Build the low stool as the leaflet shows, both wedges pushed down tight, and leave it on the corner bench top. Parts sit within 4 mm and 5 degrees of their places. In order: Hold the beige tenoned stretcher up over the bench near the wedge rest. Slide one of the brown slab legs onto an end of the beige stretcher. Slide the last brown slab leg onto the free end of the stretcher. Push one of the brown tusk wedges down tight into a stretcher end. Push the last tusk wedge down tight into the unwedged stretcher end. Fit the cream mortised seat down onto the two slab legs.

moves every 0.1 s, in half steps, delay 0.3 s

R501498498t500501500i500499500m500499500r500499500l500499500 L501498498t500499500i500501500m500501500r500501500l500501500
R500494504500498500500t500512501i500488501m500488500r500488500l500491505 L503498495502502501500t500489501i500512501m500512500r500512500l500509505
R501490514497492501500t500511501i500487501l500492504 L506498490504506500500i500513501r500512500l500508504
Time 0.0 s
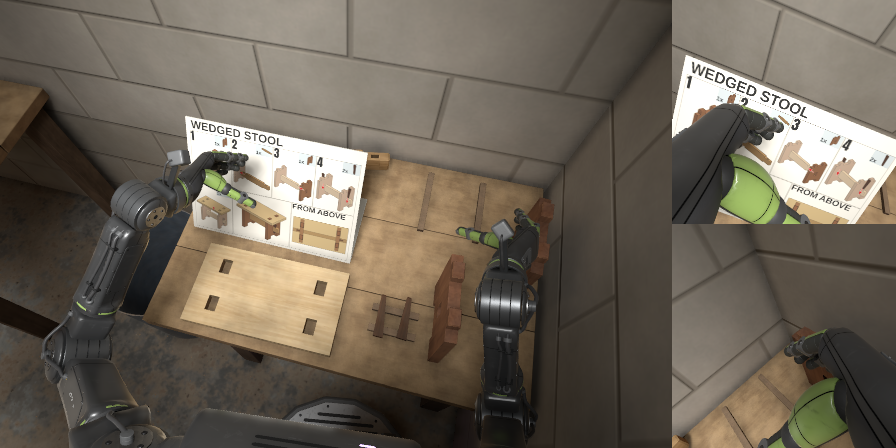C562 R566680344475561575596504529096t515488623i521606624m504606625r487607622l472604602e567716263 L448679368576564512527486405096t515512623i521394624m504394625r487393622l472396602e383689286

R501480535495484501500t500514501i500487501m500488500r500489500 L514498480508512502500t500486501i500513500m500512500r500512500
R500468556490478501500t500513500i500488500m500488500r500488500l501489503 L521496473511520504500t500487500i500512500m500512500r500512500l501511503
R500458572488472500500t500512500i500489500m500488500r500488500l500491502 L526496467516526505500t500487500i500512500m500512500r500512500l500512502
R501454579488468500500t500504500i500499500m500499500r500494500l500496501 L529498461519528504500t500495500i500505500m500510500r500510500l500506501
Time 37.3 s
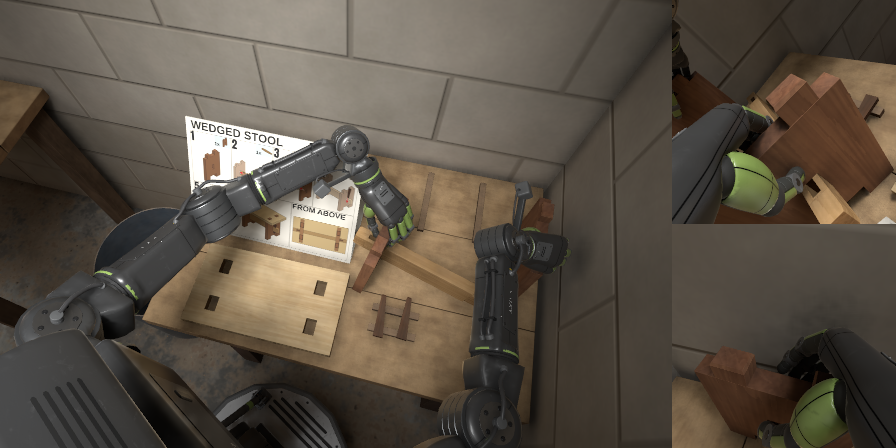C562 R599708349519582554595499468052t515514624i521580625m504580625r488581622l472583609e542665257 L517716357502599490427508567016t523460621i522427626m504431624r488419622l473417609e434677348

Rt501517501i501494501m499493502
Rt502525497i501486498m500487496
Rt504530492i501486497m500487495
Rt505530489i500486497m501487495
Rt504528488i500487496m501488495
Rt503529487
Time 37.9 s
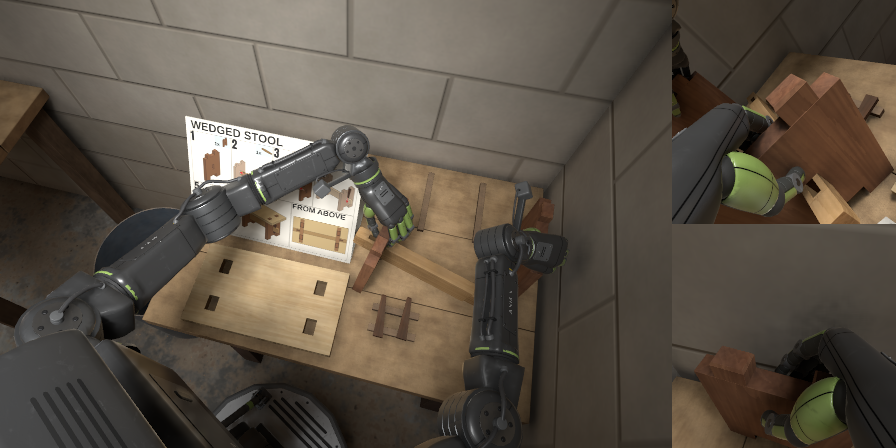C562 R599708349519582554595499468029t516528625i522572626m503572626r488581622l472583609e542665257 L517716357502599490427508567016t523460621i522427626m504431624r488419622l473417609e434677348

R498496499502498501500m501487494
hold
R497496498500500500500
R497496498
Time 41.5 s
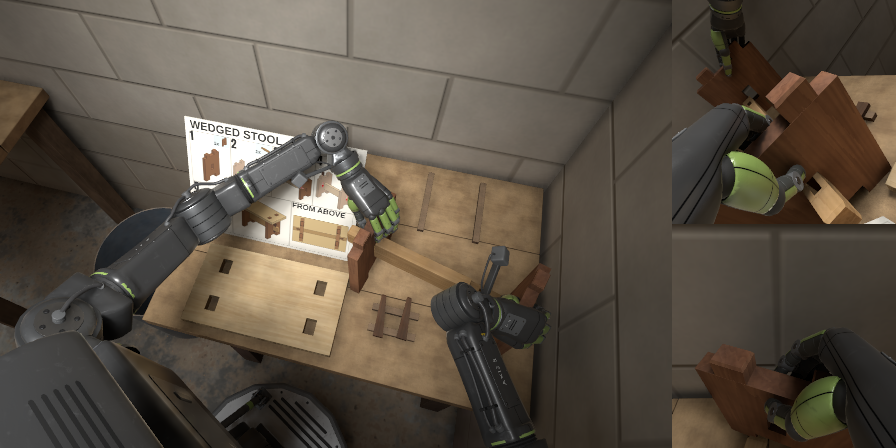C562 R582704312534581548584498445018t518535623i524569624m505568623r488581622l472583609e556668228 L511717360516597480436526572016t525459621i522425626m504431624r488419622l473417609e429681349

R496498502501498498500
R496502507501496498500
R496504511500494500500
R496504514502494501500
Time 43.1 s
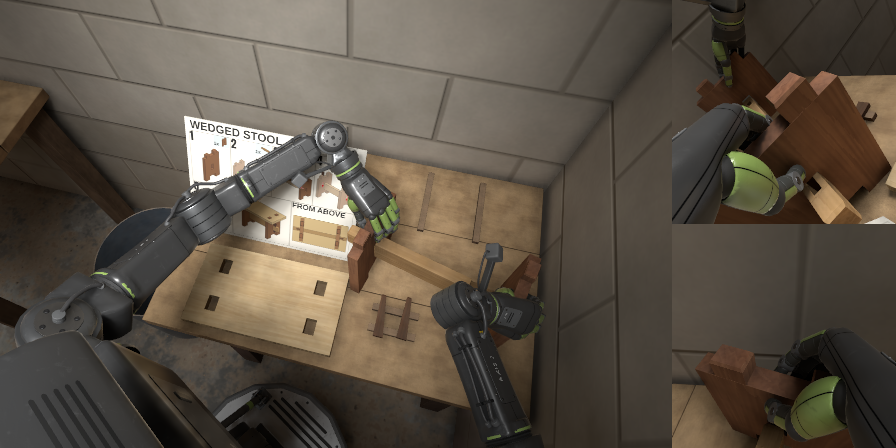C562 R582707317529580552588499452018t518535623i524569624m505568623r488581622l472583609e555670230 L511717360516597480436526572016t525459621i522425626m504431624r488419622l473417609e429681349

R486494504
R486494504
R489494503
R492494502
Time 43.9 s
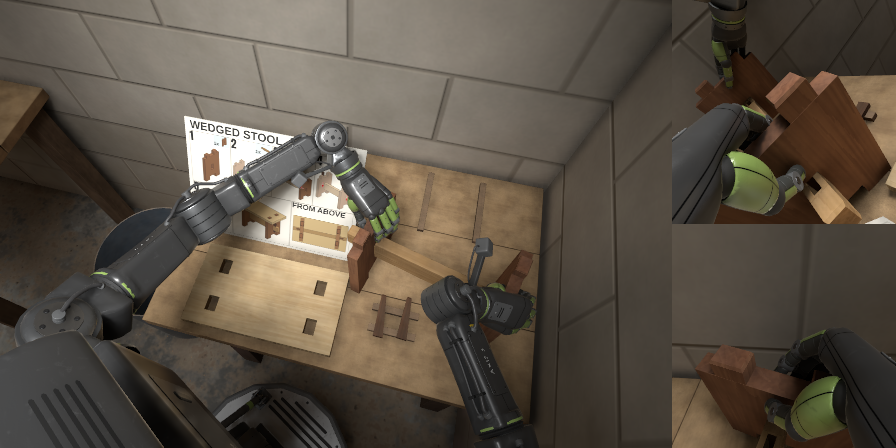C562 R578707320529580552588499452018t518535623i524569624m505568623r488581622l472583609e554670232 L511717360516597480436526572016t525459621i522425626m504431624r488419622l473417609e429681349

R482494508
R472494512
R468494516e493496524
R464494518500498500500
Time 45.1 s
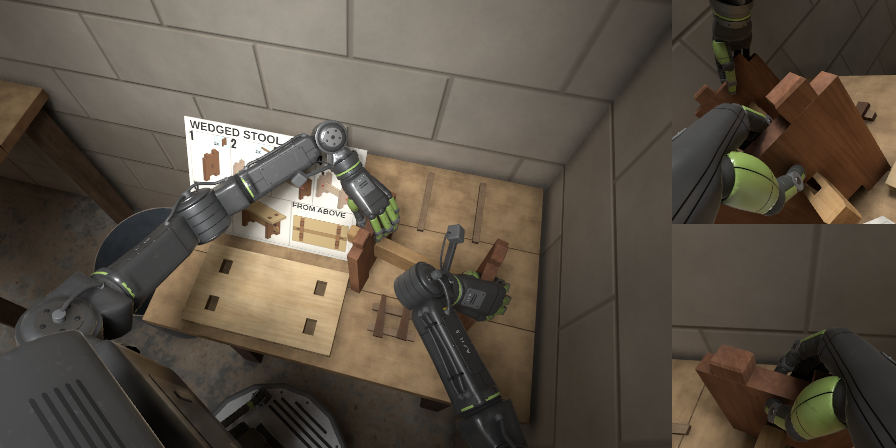C562 R567707326529580552588500453018t518535623i524569624m505568623r488581622l472583609e551671240 L511717360516597480436525572016t525459621i522425626m504431624r488419622l473417609e429681349

R489496503 L504498493502500504500
R493498500 L507498492
R494500499 L508496491502500501500
hold
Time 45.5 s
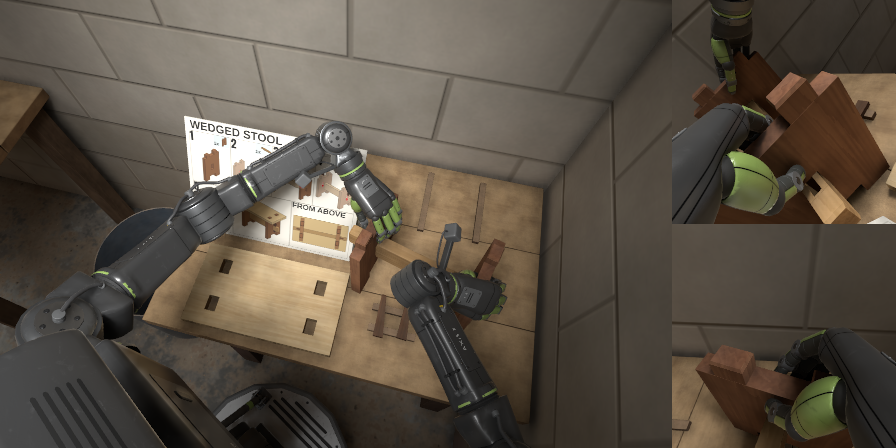C562 R566708326529581552588500452018t518536623i524569624m505569623r488581622l472583609e550672241 L512717360513597482435522573016t525459621i522425626m504431624r488419622l473417609e430680349

hold
hold
R493498500t501514495i499493499m500493498 L500498496t498489496i500505500m500507498
R495498501t500499500i500499500m500499500 L499498497t500499500i500501500m500501500
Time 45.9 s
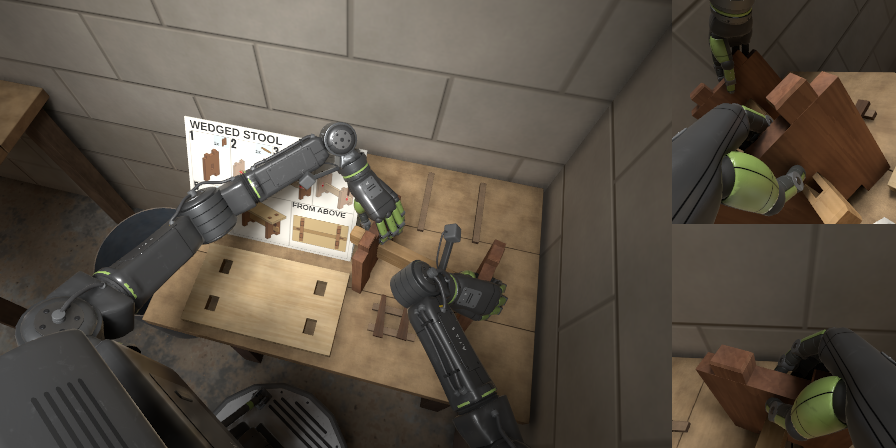C562 R566708326529581552587499451018t518537623i524570625m505570623r488581622l472583609e550672241 L513717359511598483434520573016t525459621i522425626m504431624r488419622l473417609e432679348

R497498501t500498500i500502500m500502500r500502500l500502500 L497498498500500500500t500502500i500498500m500498500r500498500l500498500
R497498501500500500500t500496500i501504500m500503500r500505500l500504500 L497498498t500504500i500496500m500496500r500495500l500495500
Rt499483501i500510500m500510501r500511500l500510499 Lt497517502i500490499m500489500r500489500l500491499
Rt499480501i499514500m500515501r500508500l500507499 Lt493534503i500480499m500480501r500483500l500488497
R499500497500500500500t498484500i497509500r500501500l501500500 Lt492529502i499485499m500486500r500489500l500494498
Ri497503500m499504501r500494500l500496501 L497496498t494517501i499496500m500493501r500498500
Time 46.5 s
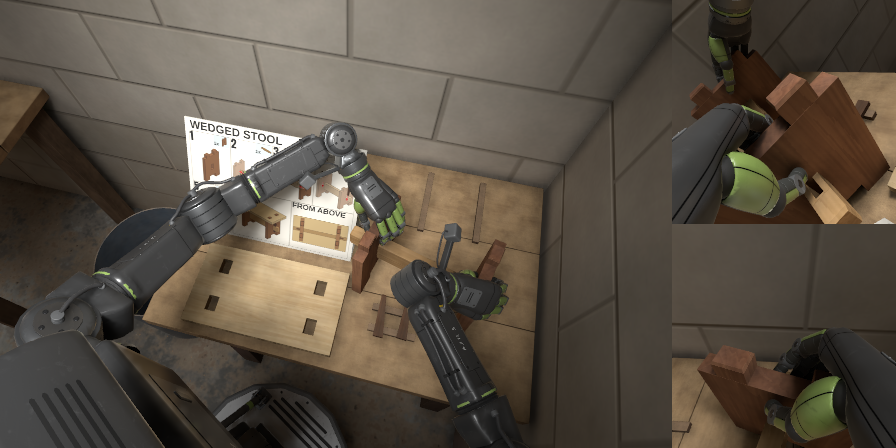C562 R566708327529580552587500451026t517533623i524574625m505574623r488584622l472586609e550672242 L513717359511598483434520573023t525463621i522422626m504428624r488416622l473414609e432679348

Rt499497500i498496500m499496501r500492500l500496501 Lt496505500i499505500m500499500r500506500
Rm500494500r500493500l500498501 Lr500508500l500502501
R499500497m500495500 Lt499501500i500503500l500502502
Ll500504502
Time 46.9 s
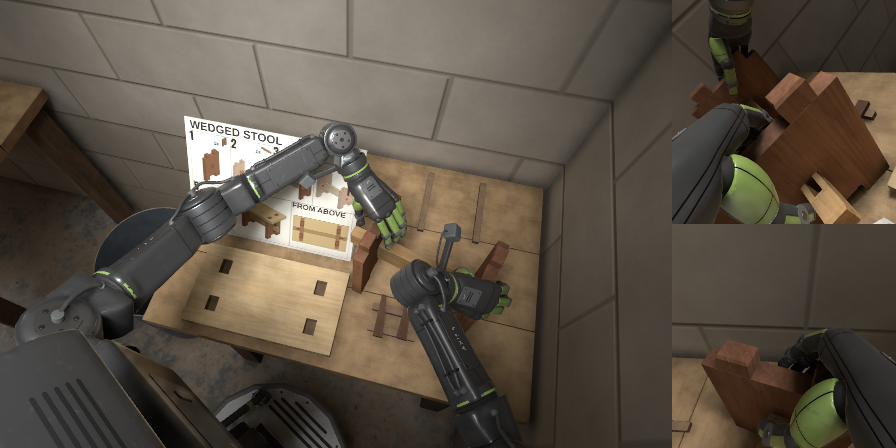C562 R566708327529580552587500451055t516515624i522584625m504586625r488586622l473588609e550672242 L513716359511598483434520573069t517494624i521407625m504412625r488404622l473406607e432679348

R498500496l499500500 Ll500502501
Rl499501500 Ll500502501
hold
Lt499500500
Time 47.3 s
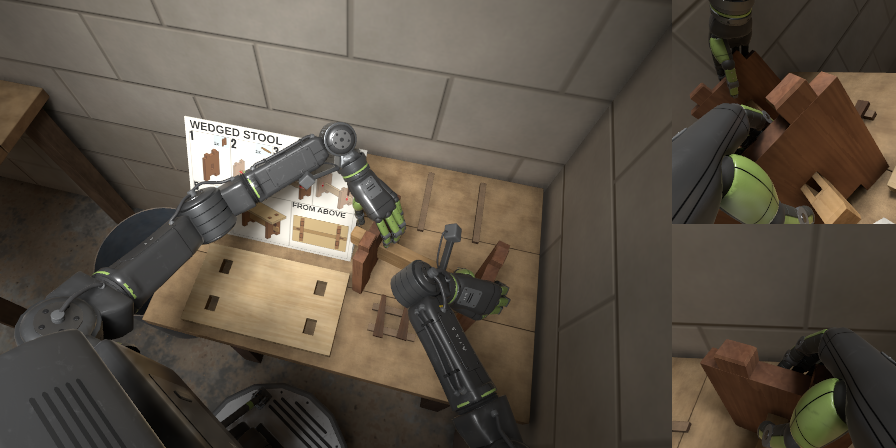C562 R566708326529580552587500451052t515514624i521581625m504580625r488581622l473587610e550672241 L513716359511598483434520573068t516495624i521411625m504412625r488411622l473409609e432679348

R499492495l501499500 L499492497
R496482486l501498500 L500484496l500499500
R492466477l500500499 L499468497
R487452467l499500499e514478483 L497452501
R483442462l499498500e516470484 L494442503
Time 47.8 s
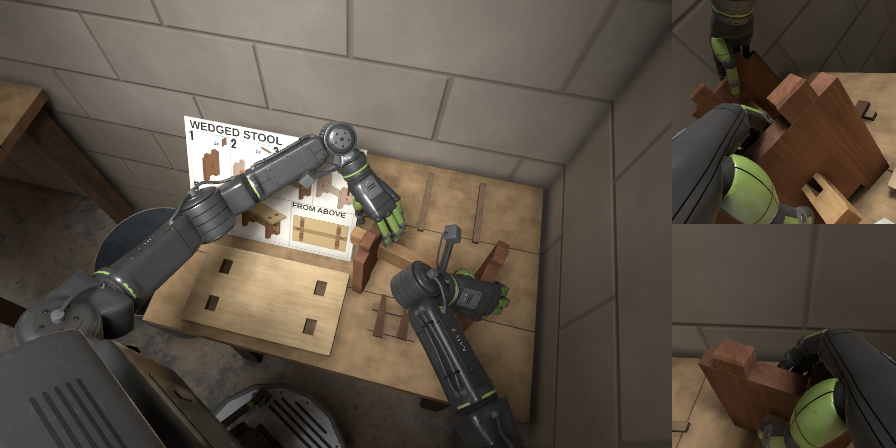C562 R566708326529580552587500452052t515514624i521581625m504580625r488581622l473588610e550673241 L513716359511598483434520573068t515495624i521411625m504412625r488411622l472410609e432679348

R479440460l500496500 L492438507e501466514
R489442475504498498500 L491438508
R513450498511492493500 L490432510
R538462527516488488500 L487438511
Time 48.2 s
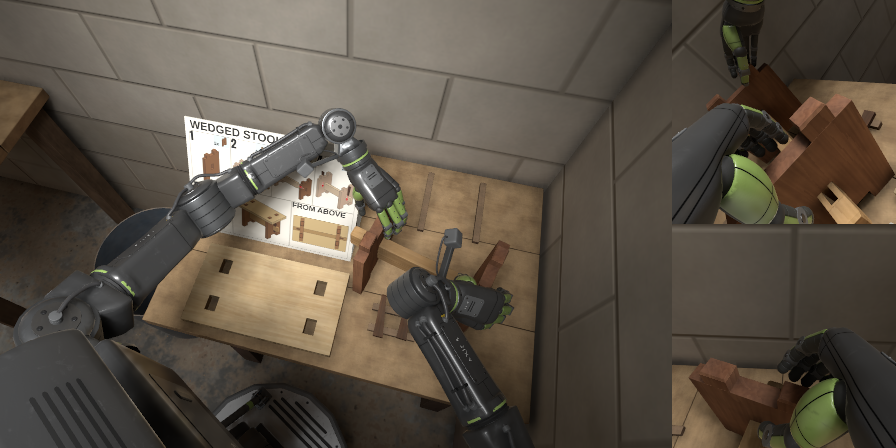C562 R563697319529580552587499451052t515514624i521581625m504580625r488581622l472586609e553668237 L513705360511598483435520573068t515495624i521411625m504412625r488411622l473410609e432675350

R559476550522484485500 L484448512
R570484563526482483500e503498490 L483464509
R571488564527482481500e501500494 L485476505
R564486558526482483500 L489486503
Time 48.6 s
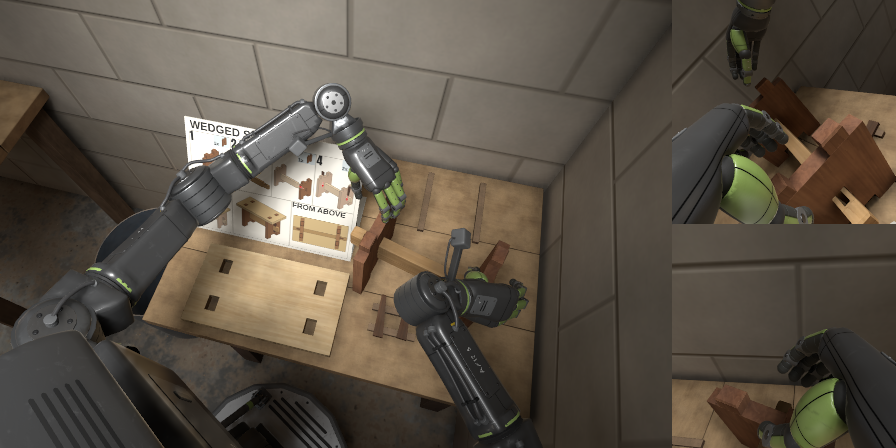C562 R568688321530573561590498457052t515514624i521581625m504580625r488581622l472583609e555665233 L511692362511598483434520573068t515495624i521411625m504412625r488411622l473410609e431669353

R549490547520486486500
R537494535515490490500
R524496523510492494500 L498498496
R515496511506496497500
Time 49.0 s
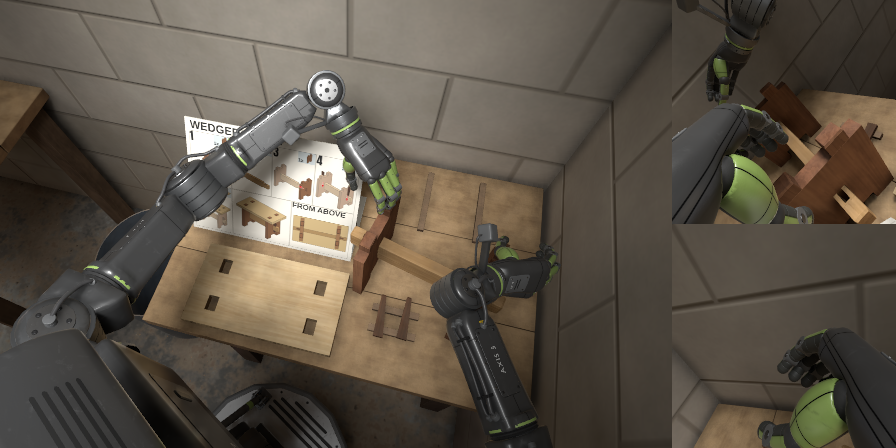C562 R582684335529556577595493469052t515514624i521581625m504580625r488581622l472583609e556665232 L508688364511598483434520573068t515495624i521411625m504412625r488411622l473410609e430666354

hold
R498498499501500498500
hold
hold
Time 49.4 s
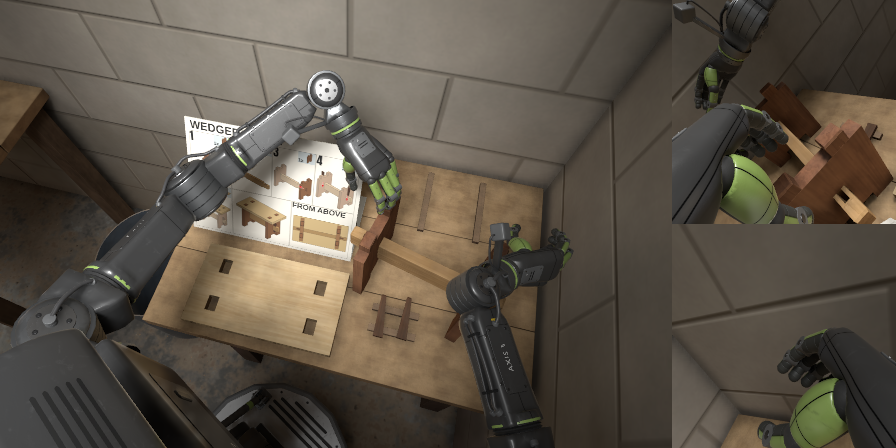C562 R588683340528550582596491473052t515514624i521581625m504580625r488581622l472583609e555666232 L508688364511598483434520573068t515495624i521411625m504412625r488411622l473410609e430666354

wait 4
Lt500501500i500499500m500501500
Lt500504500i499495500m500511498r500507499l500501500
Lt500510500i496489500m501533481r500528490l502518502
Lt500515499i495488499m502540463r502546467l506544489
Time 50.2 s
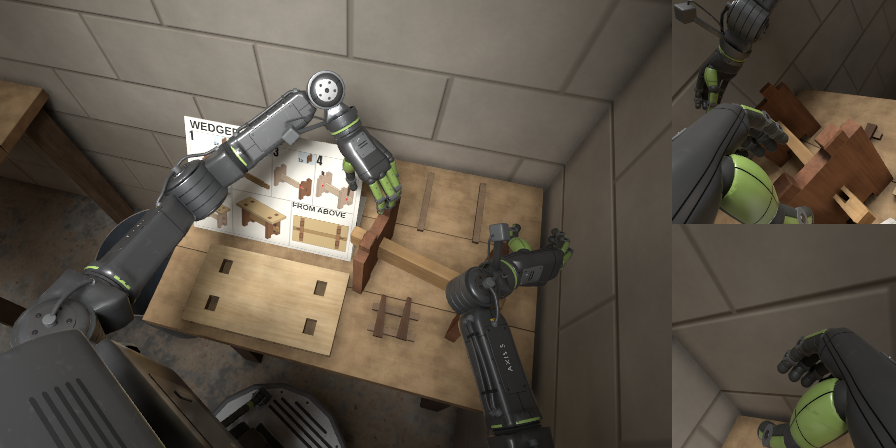C562 R587684340528550582596491473052t515514624i521581625m504580625r488581622l472583609e555667232 L508688364511598483434520573068t515495624i521411625m504412625r488411622l473410609e430666354

Lt501513498i496489498m502529457r503539452l506548463
Lm501513472r502520461l503528449
Lt500503499r501504480l499504464
Lm500501494l499498486
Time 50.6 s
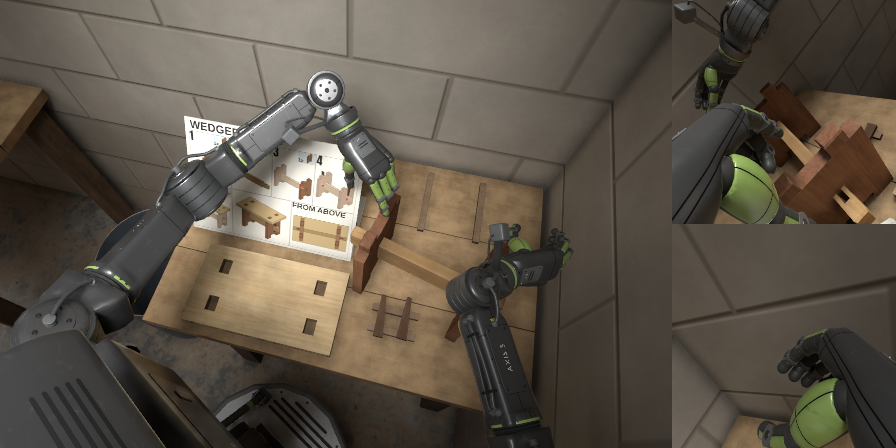C562 R587684340528550582596491473052t515514624i521581625m504580625r488581622l472583609e555667232 L508688364511598483434520573068t515507624i517399625m505450597r488451600l478446608e430666354

Lr500500495l500499495
Lr500499495
Rt500499500i500501501 Ll501499498
Rt500494501i499506502m500490496r500495498l500499500
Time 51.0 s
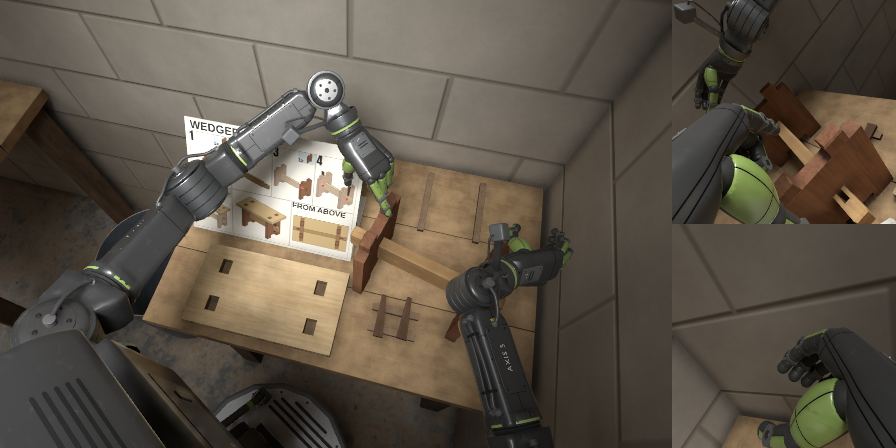C562 R587684340528550582596491473052t515514624i521581625m504580625r488581622l472583609e555667232 L508688364511598483434520573071t515512623i516395624m506457576r490461570l478462562e430666354

Rt500486501i497515501m501475482r500480489l502485499
Rt500479499i495520498m502467464r502462467l506463486
Rt500480498i495518497m502475460r502466452l506458464
Rm501489469r502482461l503474455
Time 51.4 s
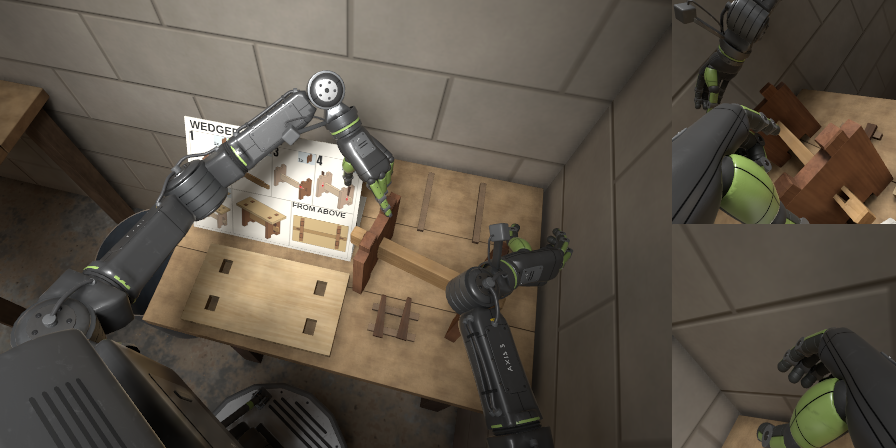C562 R587684340528550582596491473054t515510625i521585627m504574623r488577621l473582609e555667232 L508688364511598483434520573072t515512623i516395624m506456575r490460566l479461560e430666354

Rl501492468
Rm500500494l500501486
Rm500500498r500500498
Rr500500498l501500498
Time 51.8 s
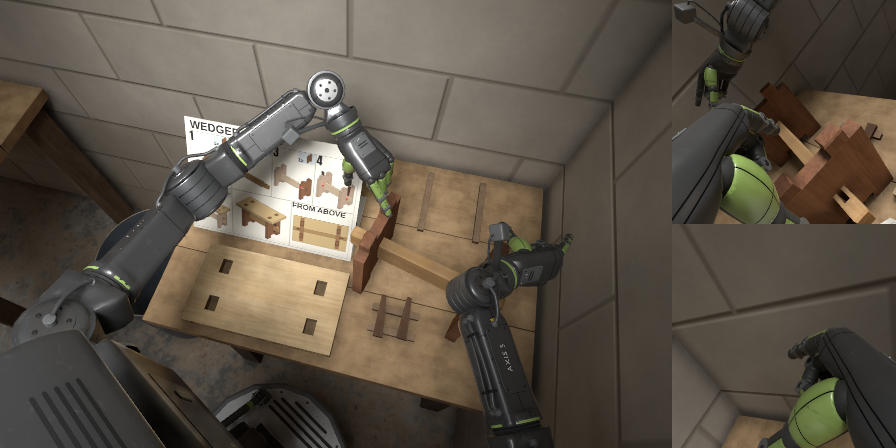C562 R587684340528550582596491473071t515488623i515606624m506544578r490539572l478538568e555667232 L508688364511598483434520573072t515512623i516395624m506456575r490460566l479461560e430666354

Rr500500498l501500498
Rr500500498
hold
Rr500501499
Rr500501499
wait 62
R497488501501496498500t500511502i500490502 L506500485504498498500t500489502i499510502
R498478503505492496500t500517502i500483502 L517504471507496495500t500483502i499517502
R500462507508484493500t500515501i500484501e507488488 L531508451512492491500t500484501i500516501
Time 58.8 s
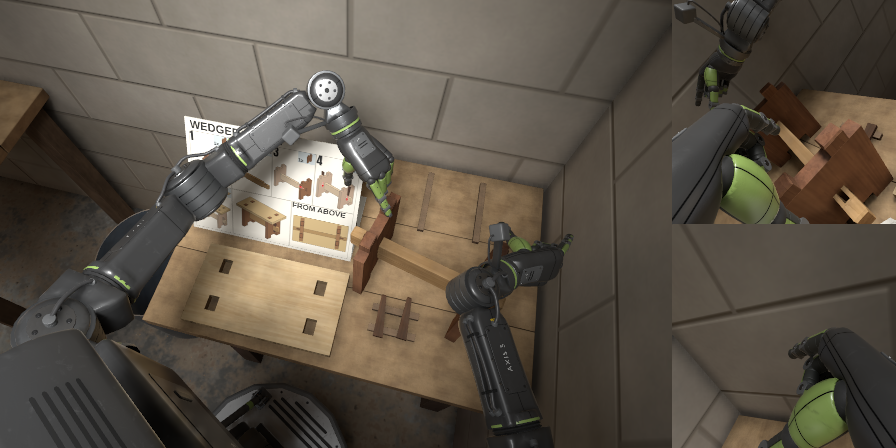C562 R587684340528550582596491473072t515488623i515606624m506544575r490540567l479539560e555667232 L508688364511598483434520573072t515512623i516395624m506456575r490460566l479461560e430666354

R501448510510476490500t500510500i500488500e511480481 L545510431515486486500t500489500i500511500
R499438513514472487500t500509500i500489500e510480478 L552518419520482489500t500489500i500510500
R498434515515468486500t500512500i500488500 L556524415524478491500t500486500i500511500
R500430516515468486500t500511500i500488500 L552532419525474493500t500488500i500511500
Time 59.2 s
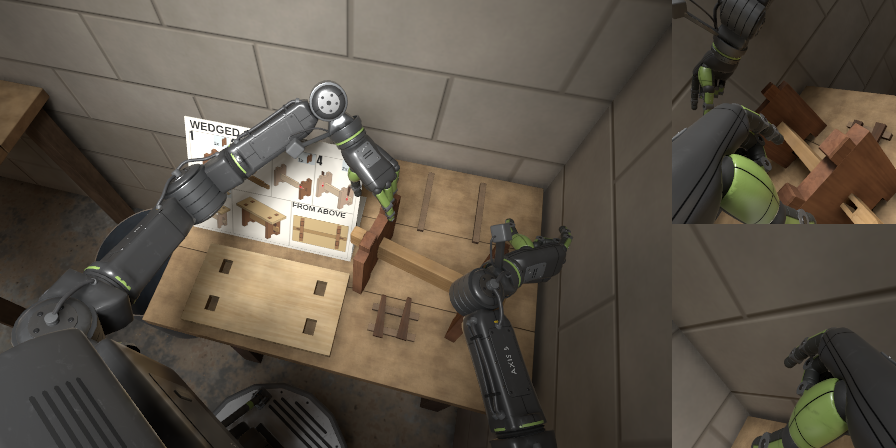C562 R587679342524547585597489479049t515503625i515590626m506544575r490540567l479539560e556665230 L513689359515598489433519572049t515497625i515410626m506456575r490460566l479461560e429670353

R502432517514468487500t500509500i500495500 L542544427525474496500t500490500i500512500
R501430519515468486500t500508500i500495500 L531564435527474497500t500492500i500506500
R499430518515468486500t500505499i500491499m500500499r500500499e504476498 L520580442526476494500t500498500i500505500
R498432520515468486500i500497500m501500500 L507592451525478493500
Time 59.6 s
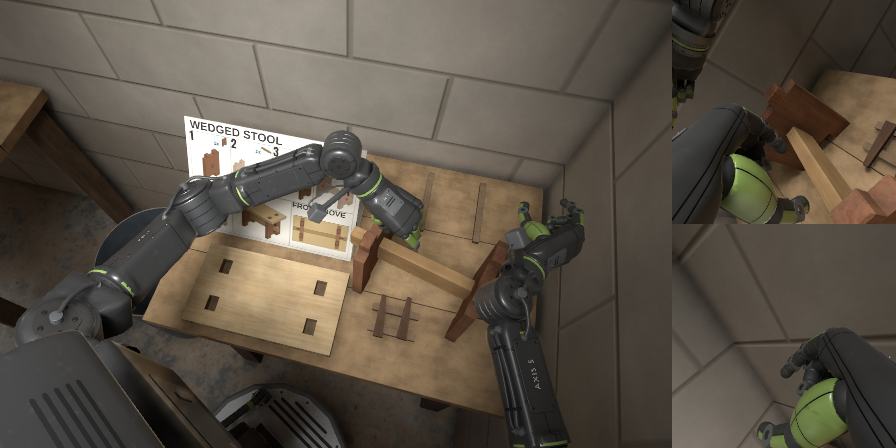C562 R587665345508536593598480499030t515515625i515576626m506544575r490540567l479539560e558661226 L525695342522597509423512562028t515483625i515423626m506456575r490460566l479461560e429677350

R496430519515470486500t501509498i501491498m500500499l500500499 L500598456525480493500t501496499i501508499m500500499
R495430520515470486500t499500500i500502500m500500501l500501500 L497600457526480492500t500499500i500502500m501500500
R492432518513468485500t499499500l500500501 L498594460524480491500t500498500
R483440513514470483500t499496501l500500501 L498576467520484493500i499497500
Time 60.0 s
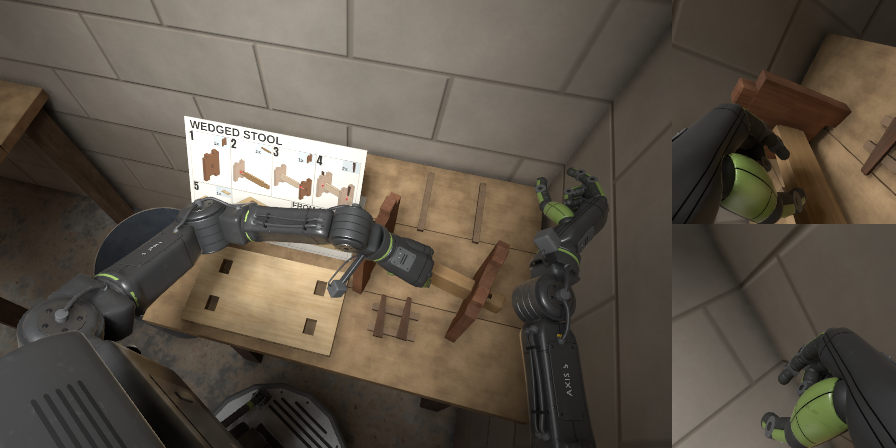C562 R587650350488525596593468520019t515522624i515569625m506543574r490540566l479539560e559656225 L531712330521593531413503549019t515478625i515430626m506457575r490460566l479461560e430686345

R471446506515474479500 L499560474516488496500m499500500
R452462495515478474500 L498542483512492495500m499500500
R435476485514482471500 L497526489506494497500
R418500473514492469500 L497510494
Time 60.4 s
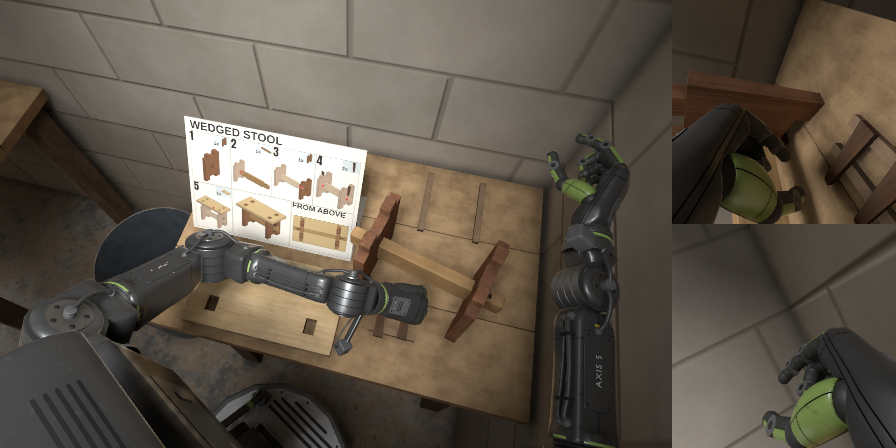C562 R585635353469517593582455536019t515523624i516570625m506543575r490540566l479539560e558651229 L531732322519585549407500536016t515476624i515432626m507457574r490460566l479461560e430699335

R406518462512500468500 L497502498
R404532454510506471500
R405538452509510473500
R408546451509510473500
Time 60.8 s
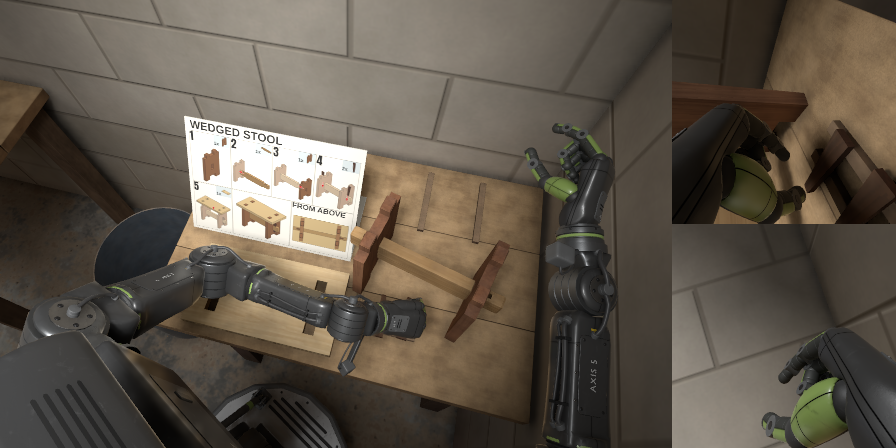C562 R572631350461516591565435540020t515522624i516571625m506543575r490540566l479539560e558659227 L531739319518582554405500532016t515475625i515431625m506457574r490460566l479461560e430704330

R412550449506510473500
R425558445501512475500e469566450
R440566440495512476500
R461574436490512478500
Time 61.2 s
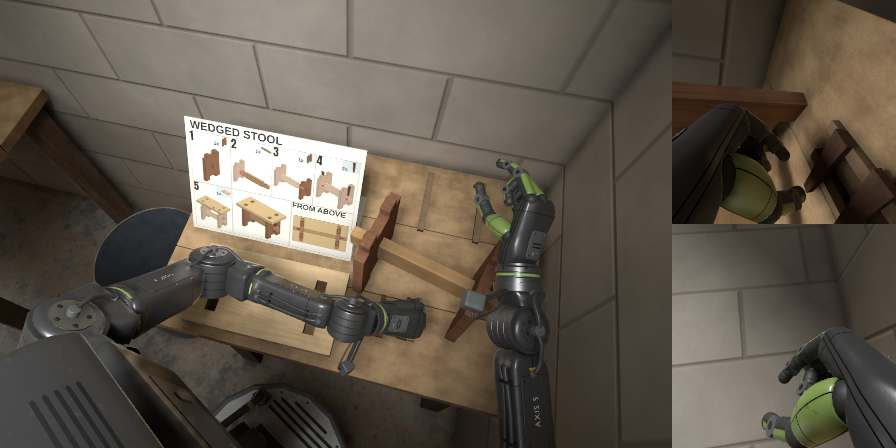C562 R552640340471518594551420531020t515522624i516571625m506543575r490540566l479539560e554680218 L531739319518582554405500532017t515475625i515431625m506457574r490460566l479461560e430704330

R483578434484512479500
R505578436478510483500
R522578439475510488500
R530576441474508489500
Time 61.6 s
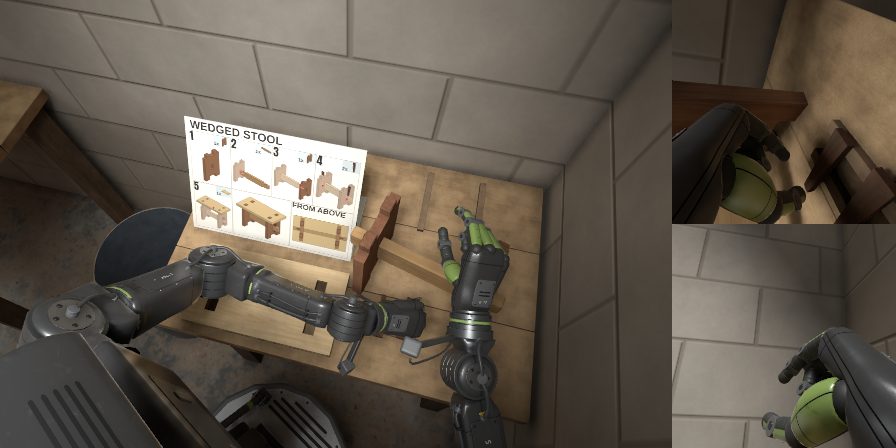C562 R541655327484525595538412529020t515522624i516571625m506543575r490540566l479539560e548691204 L531739319518582554405500532017t515475625i515431625m506457574r490460566l479461560e430704330

R531572446474508489500
R527560453477506491500
R521546464483506493500
R514530476489504496500
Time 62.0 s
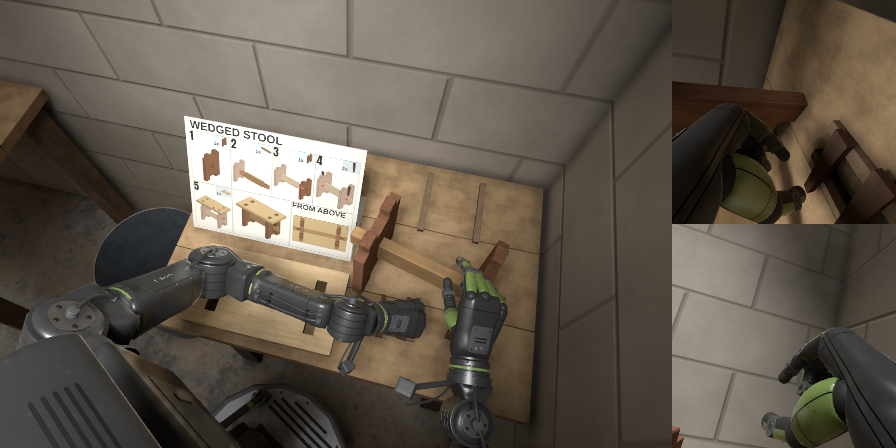C562 R545672314495543590531415542020t515522624i516571625m506543575r490540566l479539560e546687186 L531739319518582554405500532017t515475625i515431625m506457574r490460566l479461560e430704330

R506518485492502498500
R502508492e504486493
hold
hold
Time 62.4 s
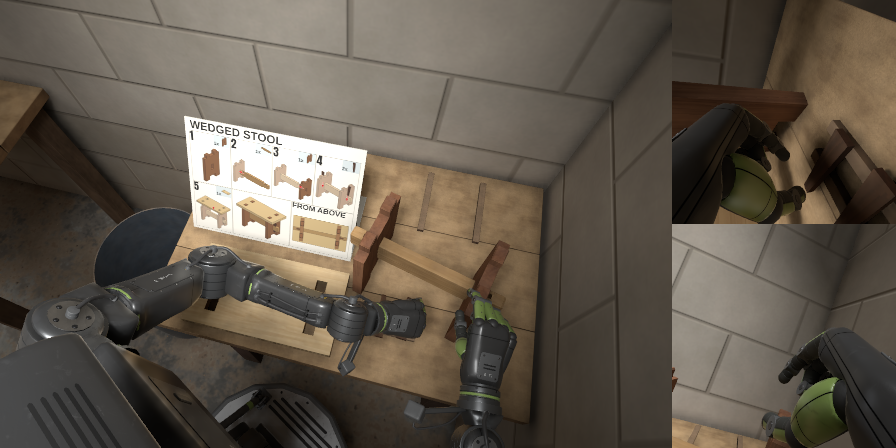C562 R551684305502554584529419551020t515522624i516571625m506543575r490540566l479539560e545682177 L531739319518582554405500532017t515475625i515431625m506457574r490460566l479461560e430704330

R496498500
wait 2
L497498501
R495496501 L498498503
hold
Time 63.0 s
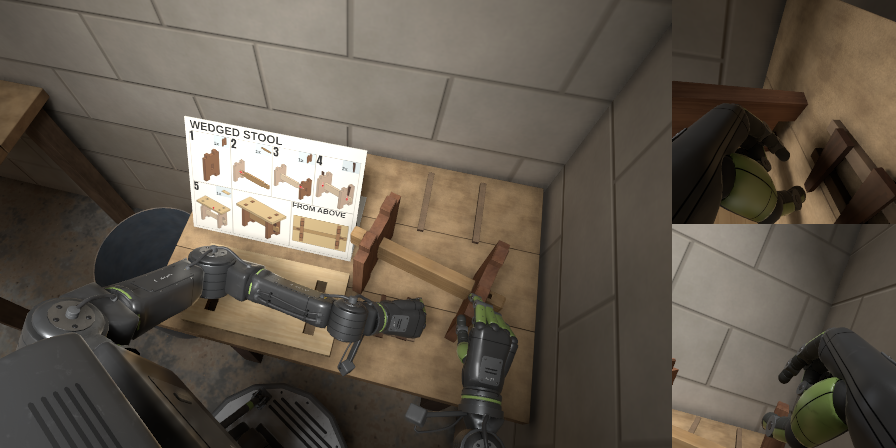C562 R551685304502556583529420553020t515522624i516571625m506543575r490540566l479539560e546680176 L531739319518582554405500532017t515475625i515431625m506457574r490460566l479461560e430704330

hold
R497498501
hold
L498502503
L499512509503500499500
L503522515
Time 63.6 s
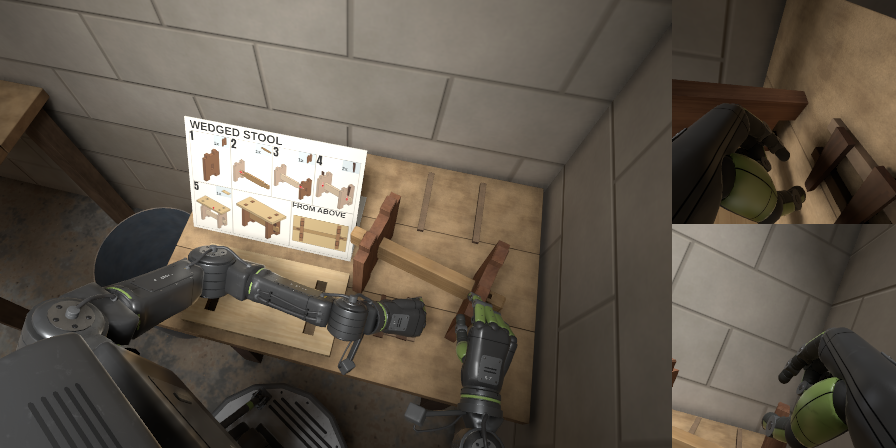C562 R551685305502556583529420553020t515522624i516571625m506543575r490540566l479539560e546680176 L531739320518582554405500532017t515475625i515431625m506457574r490460566l479461560e430704330

L507530520
L508532523
L506530522
L503524518
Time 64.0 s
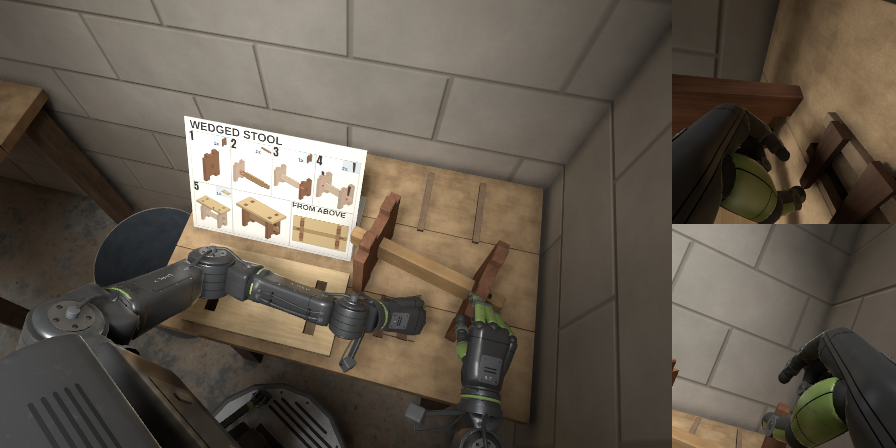C562 R551685305502556583529420553020t515522624i516571625m506543575r490540566l479539560e546680176 L532743322518581555405500532016t515475625i515431625m506457574r490460566l479461560e429704330

L500518512501498498500
L500510507
L498502503
hold
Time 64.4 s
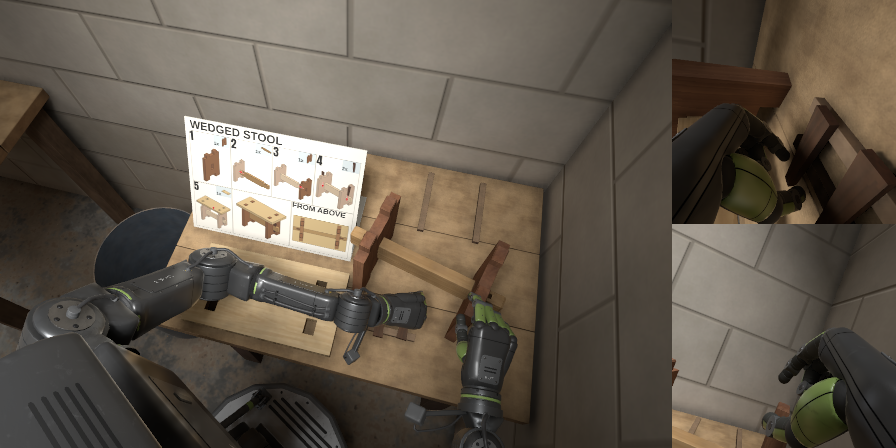C562 R551685305502556583529420553020t515522624i516571625m506543575r490540566l479539560e546680176 L533749327518581556405500532016t515475625i515431625m506457574r490460566l479461560e430704329

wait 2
Lt500494500i500505500
hold
Li500505500
Lt500495500i500505500
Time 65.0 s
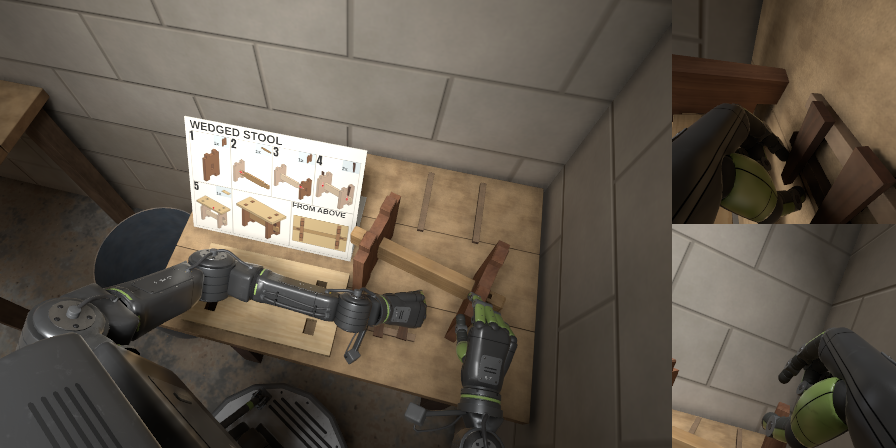C562 R551685305502556583529420553020t515522624i516571625m506543575r490540566l479539560e546680176 L533750327518581556405500531016t515475625i515431625m506457574r490460566l479461560e429705329

Lt500495500i501505500
Li501506500
Lt500495500i501506500
Lt500499500i500502500
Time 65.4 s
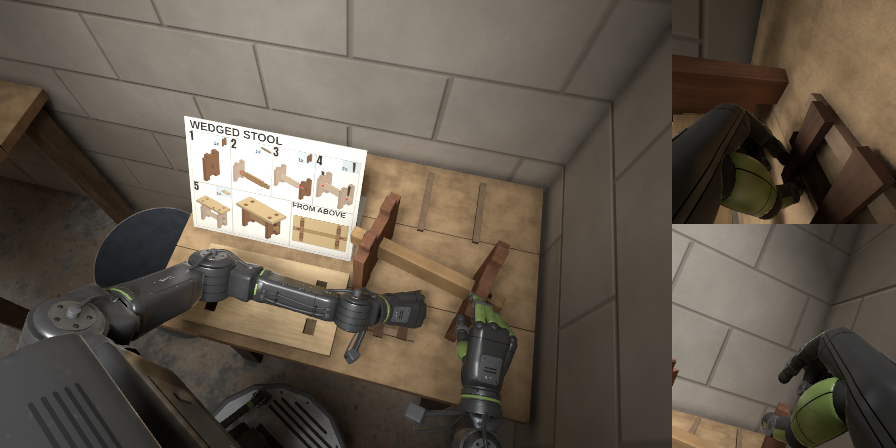C562 R551685305502556583529420553020t515522624i516571625m506543575r490540566l479539560e546680176 L533750327518581556405500531006t515468625i515438626m506457574r490460566l479461560e429705329

Lt500494498i500505498m500500499l500500499
Lt501490496i501509496m500500497r500500497l500500497
Lt501489496i502510496
Lt501489497i502510497m500500497r500500497l501500497
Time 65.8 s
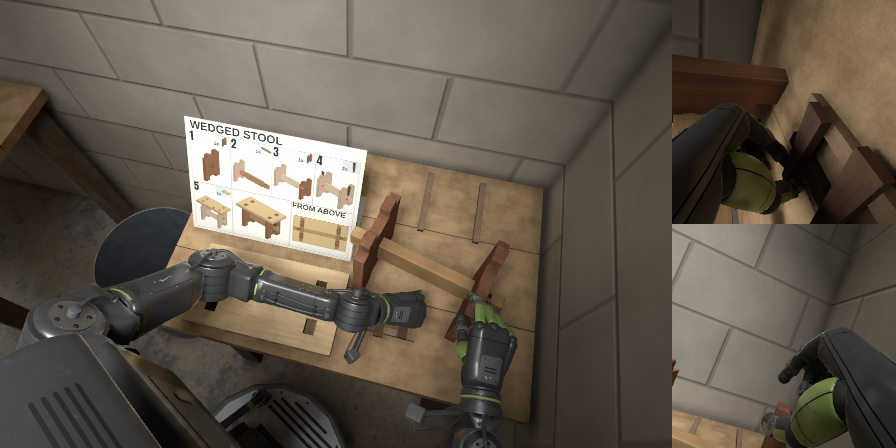C562 R551685305502556583529420553020t515522624i516571625m506543575r490540566l479539560e546680176 L533750327518581556405500531002t515466625i516441626m506457574r490460566l479461560e429705329

Lm500500497r500500497l501499498
Lm500500497l501499498
Lm500500497r500500497l500500498
Re497506501
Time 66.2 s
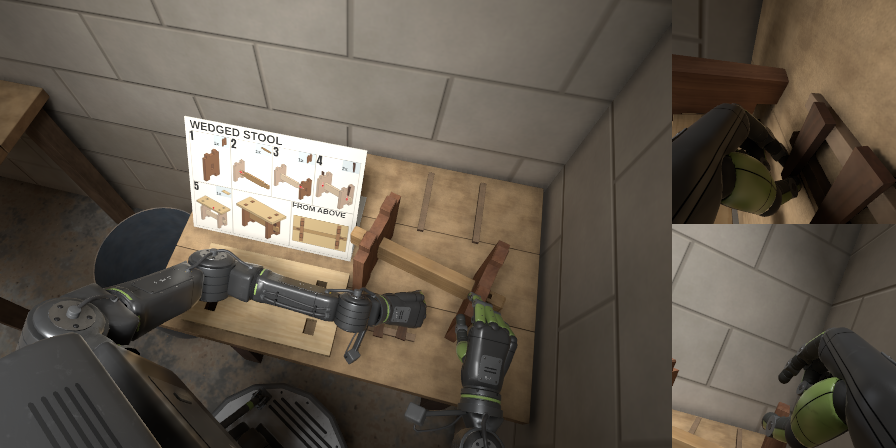C562 R551685305502556583529420553020t515522624i516571625m506543575r490540566l479539560e546680176 L533750327518581556405500531001t515465624i516442625m506456571r490460563l479461556e429705329

Re490520501 Lm500500497r500499497l500500498
Re485530503
Re485530503 Lm500500497r500499498l500499498
Re485528503
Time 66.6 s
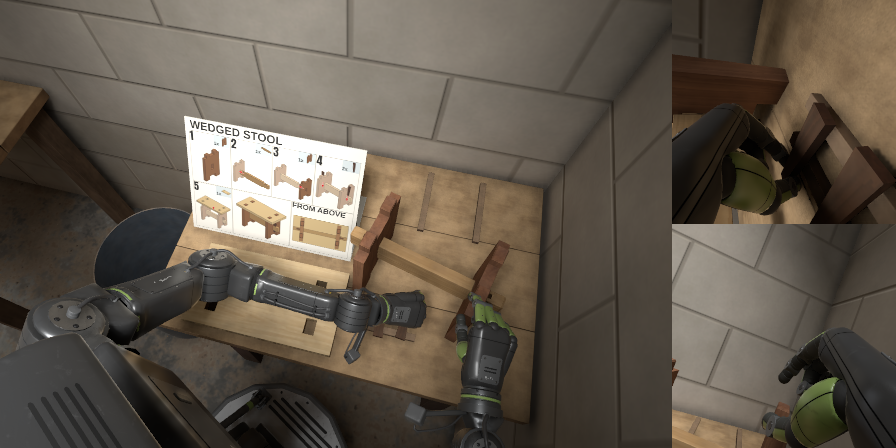C562 R551685305502556583529420553020t515522624i516571625m506543575r490540566l479539560e546681176 L533750327518581556405500531001t515464624i516441626m506456568r490460560l479460554e429705329

Re484526504 Lm500499497r499499498
Re484526504
Re484526504 Ll500499499
Re483528506 Lr500498499
